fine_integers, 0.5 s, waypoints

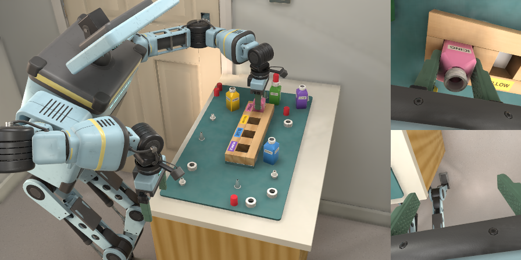R 385 -314 181, 0 0 -100, 0 -100 0, 110. L 562 350 81, 0 0 -100, -7 -100 0, 41. Base. Camera 775 -1111 1074, -25 76 -60, 96 27 -6
38490,-31364,18132,31412,-15,63,11000,56213,35009,8143,-31395,1059,14,4072,0,0,0

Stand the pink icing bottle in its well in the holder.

38477,-31354,18058,31413,-23,23,11000,56202,34998,7931,-31391,1164,-11,5173,-4,13,0
